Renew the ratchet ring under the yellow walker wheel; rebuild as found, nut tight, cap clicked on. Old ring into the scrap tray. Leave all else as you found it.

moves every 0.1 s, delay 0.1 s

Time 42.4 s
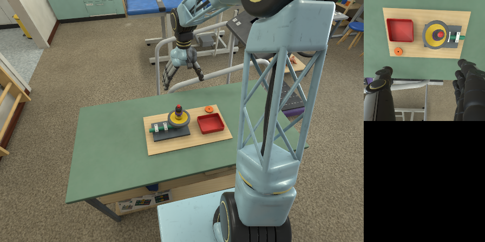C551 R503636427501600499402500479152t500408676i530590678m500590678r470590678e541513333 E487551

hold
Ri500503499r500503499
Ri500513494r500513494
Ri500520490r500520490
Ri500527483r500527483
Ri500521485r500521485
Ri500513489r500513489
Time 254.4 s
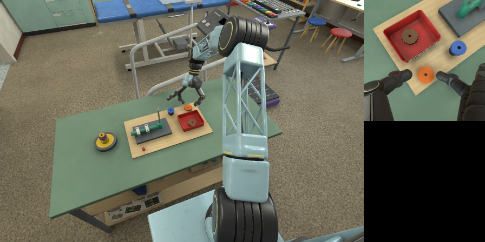C550 R512689448487589456404500528056t500459664i530625657m500539667r470622659e547562387 E480550

R496500504500507500500
R497500504500507500500
R498500502500504500500
hold
hold
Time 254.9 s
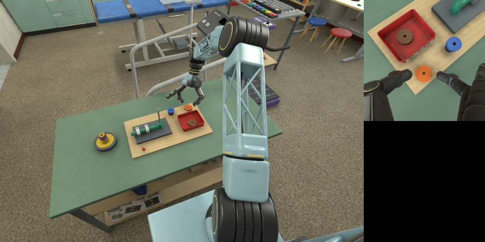C550 R511689449484589458407500536056t500459665i530625657m500539667r470624657e547562387 E480550

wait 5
R500506500
R500513500
R500518500
R500518500
R500515500
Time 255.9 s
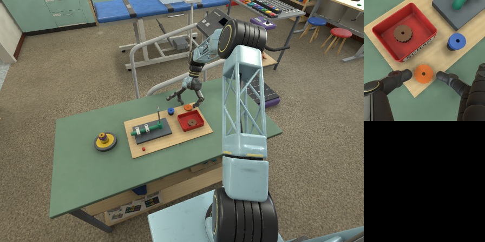C550 R511695449484589457407500536056t500459665i530625657m500539667r470625657e547564388 E480550

R500511500
R500506499
R500505499
R499505500500500500500t500499501
R499504500
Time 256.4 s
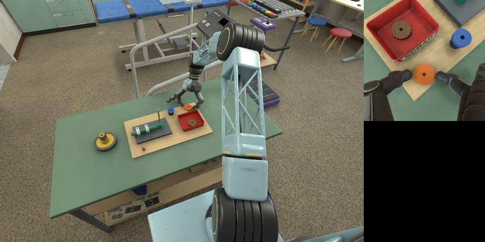C550 R511698449484589457407501536056t500460664i530625657m500539667r470625657e547567390 E480550

Rt500498502
Rm500501500
hold
Rt500503495m500497495
R500506499t500505494m500495493
hold
R499504500m500496498
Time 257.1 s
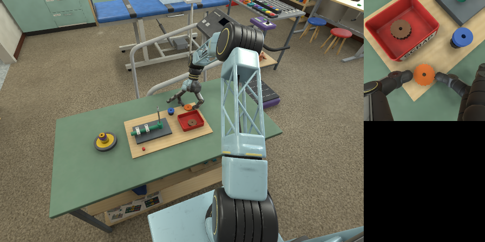C550 R511699449485589457407501536049t500462659i530625657m500535661r470625657e546567390 E480550

R499503500m500496499
Rt500500503m500499500
Rt500499505i500498502m500497499r500497503
Rt500501504i500493506m500496498r500493506
Ri500491508m500494498r500493506
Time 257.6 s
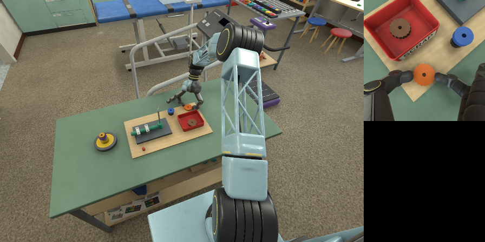C550 R511699449484589458407500536046t500463659i530624658m500533660r470623658e546568390 E480550

Rt500502499i500492507r500492506
Ri500492506r500492506
Rr500492506
R500501498t500503499m500496500r500492506
R500499499
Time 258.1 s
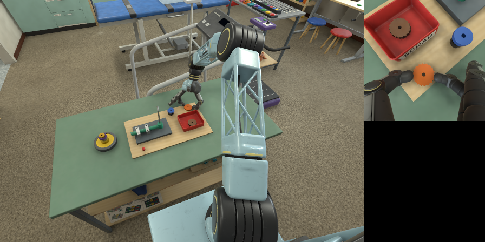C550 R511699450483589458407499536045t500463659i530609670m500531659r470617663e547568390 E480550

R500495499t500504499r500492506
R500491499
R500483499t500503498m500496499r500493505
R498475498
R493463494r500498501
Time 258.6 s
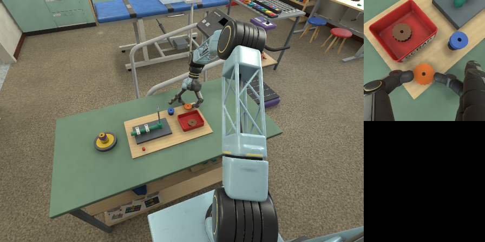C550 R511694449484589458407500536044t500464659i530607671m500531661r470608670e547565389 E480550

R485455487
R475454478
R467459471r500498501
R462463468
R462465467e490469476
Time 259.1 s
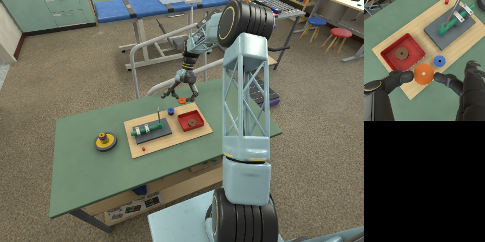C550 R500674439484589458407500536044t500464658i530607671m500531661r470606671e543549379 E480550

R461465467r500497501
R462466467
R463467468r500497501
R467470471
R475477479
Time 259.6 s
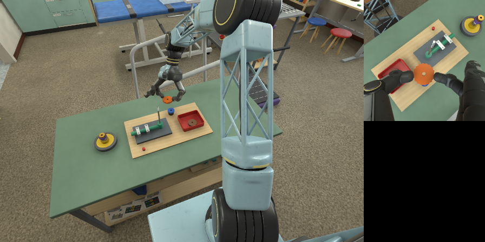C550 R481657423484590458407500536044t500464658i530607671m500531661r470601673e537534366 E480550

R484486486
R493493493
R497496497
hold
R499500500
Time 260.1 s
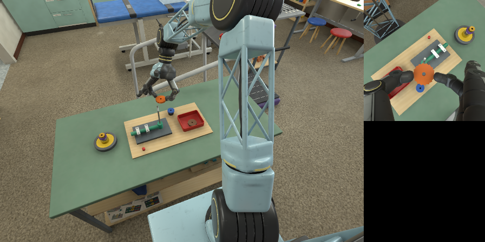C550 R475651417484589458407500536044t500464658i530607671m500531661r470601673e534529361 E480550

hold
hold
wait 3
R497501492
R494501483
R491501478
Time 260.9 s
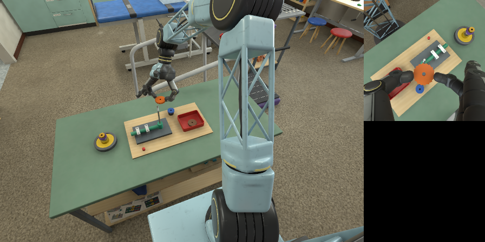C550 R474651415484589458407500536044t500464658i530607671m500531661r470601673e534529360 E480550

R492501480
R494502486
R497502492
R499502497
R500502499
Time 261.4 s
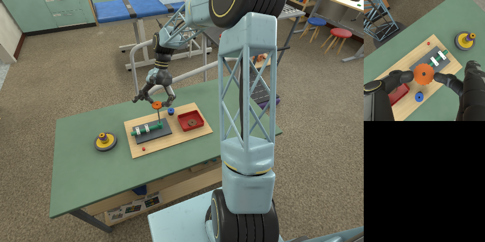C550 R471652408484589458407500536044t500464658i530607671m500531661r470601673e533526357 E480550

R500503500
R500503500
R500504500
R500503500
R500503500
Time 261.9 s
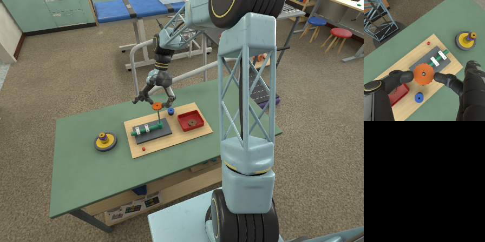C550 R471654408484589458407500536044t500464658i530607671m500531661r470601673e533526357 E480550

R500503500
hold
hold
hold
R500504500
R500514500
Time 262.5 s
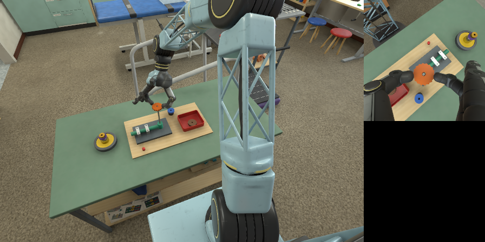C550 R471655408484589458407500536044t500464658i530607671m500531661r470601673e533527358 E480550

R500545500
R500574500
R500574500
R500551500
R500525499
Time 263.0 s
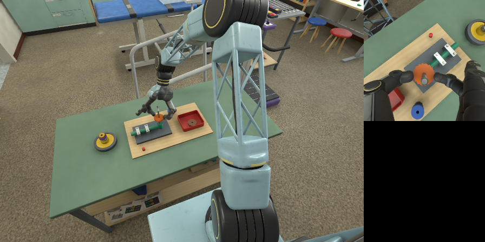C550 R471679408484589456407501536044t500464658i530607671m500531661r470601673e531538369 E480550

R500514499
R501507500
R501503500
hold
hold
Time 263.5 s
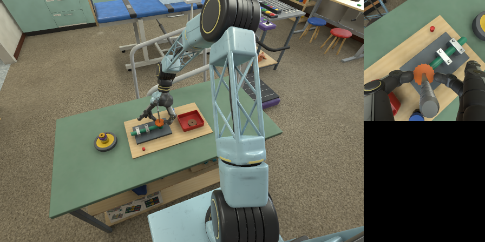C550 R471686408484589458407500536044t500464658i530607671m500531660r470601673e530542373 E480550

Rt500501501i500505496m500497501
Rt500491511i500509494m500509511r500506497
Rt500470520m500532519r500513492
Rt500452517i500516488m500551516r500516490
Rt500455507i500512490m500546506r500516489
Rt500471499r500512491
Rm500510498r500507494
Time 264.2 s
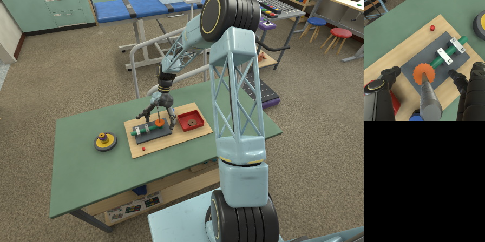C550 R471687408484589458407500536137t500421679i530619662m500580680r470618663e530542373 E480550

Rt500495499i500505496
hold
R500496500t500502500m500498500
R500489500t500507500i500502498m500494500
R500482500t500509500m500491500
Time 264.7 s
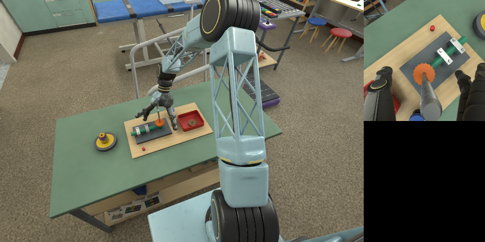C550 R471686408484589458407500536152t500408676i530624658m500589678r470623659e531542373 E480550

R500480501t500510499m500490499
R502483504t500509499m500490499
R505490510500499501500t500508499m500490499
R508496515t500507500m500490500
R509501518500499501500t500506500m500490500
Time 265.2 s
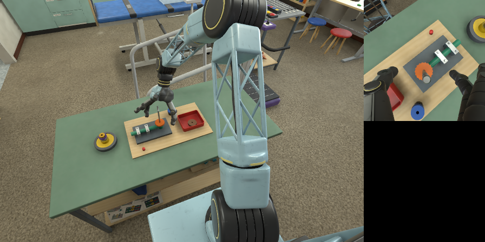C550 R472678410484589458406500535127t500423676i530624657m500573678r470623659e532538370 E480550

R509503518500499500500t500507499m500489500
R509504518500498500500t500507499m500489500
R509504518t500508499m500489500
R509504518500499501500t500508500m500489500
R509503518t500509500m500489500
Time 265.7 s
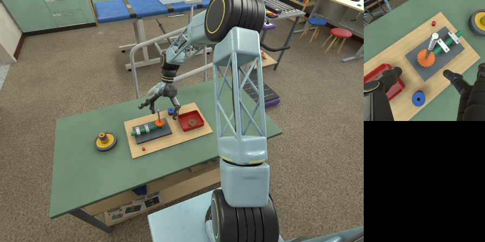C550 R476679419484589457406499533101t500433676i530624657m500557678r470623659e534543374 E480550

R509504518501498500500t500509500m500489500
R509503518501498500500t500510500m500488500
R509503517t500509500m500495500
R509504518500499500500t500509500m500495500
R509504518500499500500t500510500m500496500
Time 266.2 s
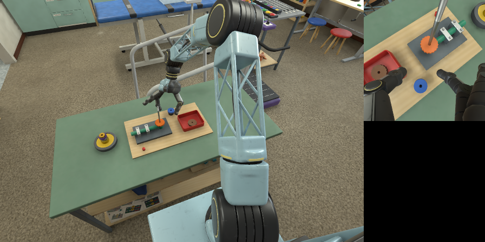C550 R481681428484589457405498531073t500445676i530624657m500541678r470623659e536548378 E480550

R508503516500498500500t500511500
R508503515t500506500m500499500
R506502512t500502500i500498502m500494499r500501499
R503502507t500501500i500500499m500499500r500502498
R501500503t500504500i500500499
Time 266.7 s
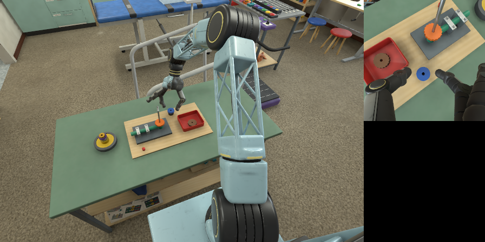C550 R485683436485589457404498529058t500456676i530624657m500537678r470623659e536553382 E480550

Rt500505500i500501499
R500500500t500501500m500499500
Rt500503499i500498502m500494499r500500499
Rt500502500i500500501m500501500r500504497
hold
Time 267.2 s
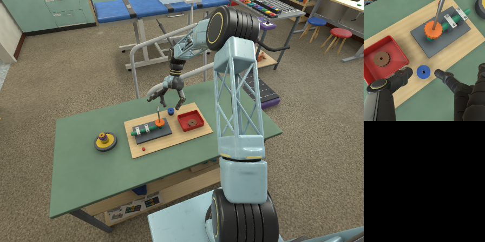C550 R485683437485589457404498529052t500459676i530624657m500534678r470621660e536554382 E480550

Rr500504497
Rr500503497
Rr500501499
hold
hold
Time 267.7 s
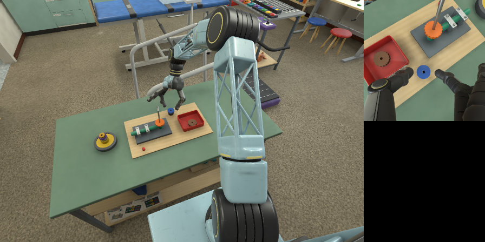C550 R485683437485589457404498529053t500461676i530624657m500537678r470625657e536554382 E480550

R500506500
R500512499
R500516499
R500515500
R500512500
R500509500
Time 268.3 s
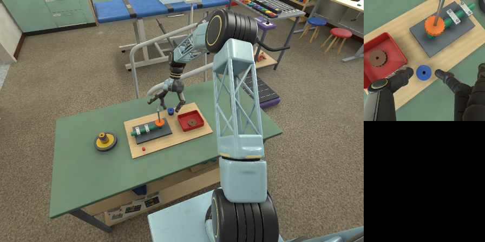C550 R485688437485589457404498529053t500461676i530624657m500537678r470625657e536557384 E480550

hold
R500502500
hold
hold
hold
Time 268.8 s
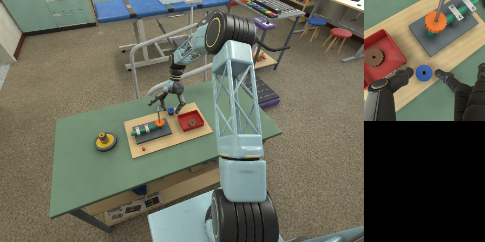C550 R485691437485589457404498529053t500461676i530624657m500537678r470625657e536558385 E480550

Rt500502500m500499500
Rt500505500m500495500
hold
Rt500505500m500496500
Rt500505500m500496500
Rt500505500m500496500
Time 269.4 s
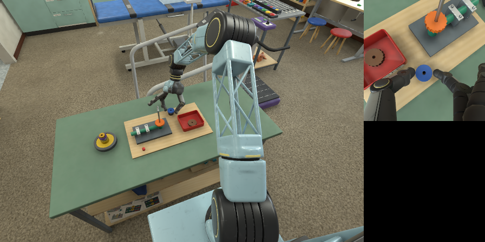C550 R485691437485589457404498529043t500466676i530624657m500532678r470625657e536558385 E480550

Rt500505500m500496500
Rt500505500m500496500
Rt500501500m500497500
Rt500504499i500496504m500492498r500497503
Rt500508497i500493506m500486495r500493506
Rt500509497i500493506m500486495r500493506
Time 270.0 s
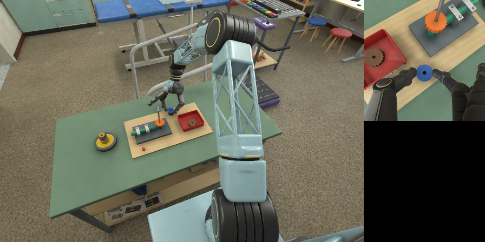C550 R485691437485589457404498529035t500470676i530623659m500528678r470623658e536558385 E480550

Rt500510497i500492506m500485496r500492506
R500498499i500492506r500492506
R500494499i500492506r500492506
R500484500i500492505r500492505
R499473499i500492505r500492505
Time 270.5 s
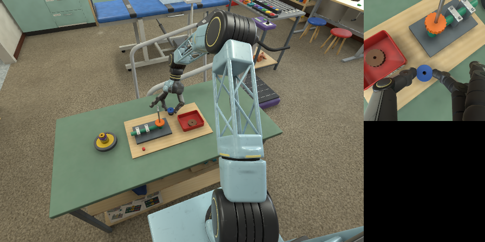C550 R485689437485589457404498529034t500471676i530611668m500527678r470611668e536558385 E480550

R496459493i500493504r500493504
R492449485i500493504r500493504
R486445476
R482449468i500496502r500495502
R480453466
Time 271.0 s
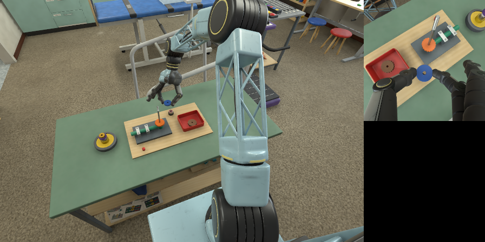C550 R481667430485589458404498529034t500470676i530600674m500527678r470601674e536544375 E480550

R481457467i500497501r500497501
R485467474r500496502
R490479483i500497501
R495490492499500501500
R497495497
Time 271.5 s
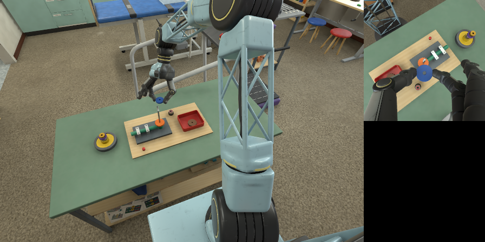C550 R474650417485589458404498529034t500470676i530596676m500527678r470595676e534529361 E480550

hold
hold
R500500500
hold
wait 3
R499501493
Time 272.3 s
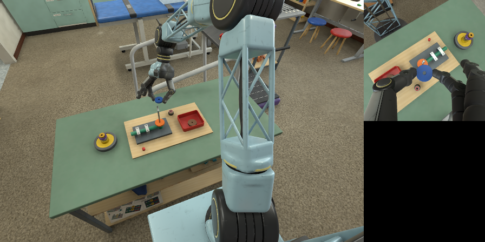C550 R473649416485589457404497529034t500470676i530595676m500527678r470594677e534529360 E480550

R497502486
R496502482
R496502483
R498503488
R499503494
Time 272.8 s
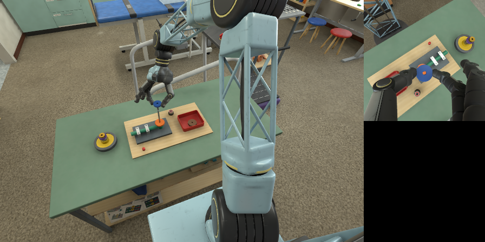C550 R472651409485589457404497529034t500470676i530595676m500527678r470594677e534526357 E480550

R500503498
R500503499
R500503500
R500503500
R500503501
